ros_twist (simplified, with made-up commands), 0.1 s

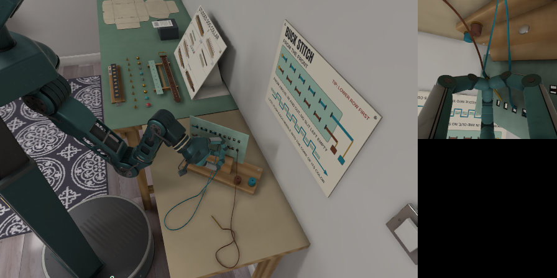R 344 -463 146, 71 -46 -54, 66 69 29, 0, tips 0 -5 138, 10 6 138, -6 3 138. Base. Camera -194 -753 889, 56 37 -74, 59 -81 4

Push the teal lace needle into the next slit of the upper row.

twist: {linear: {x: 0.021, y: 0.008, z: 0.023}, angular: {x: 0.00, y: 0.00, z: 0.00}}
gripper: {position: 0.006}
thumb: {thumb_x: 0.000, thumb_y: 0.000, thumb_z: 0.000}
index: {index_x: 0.000, index_y: 0.000, index_z: 0.000}
middle: {middle_x: 0.000, middle_y: 0.000, middle_z: 0.000}
cmd_vel: {linear: {x: 0.000, y: 0.000}, angular: {z: 0.00}}
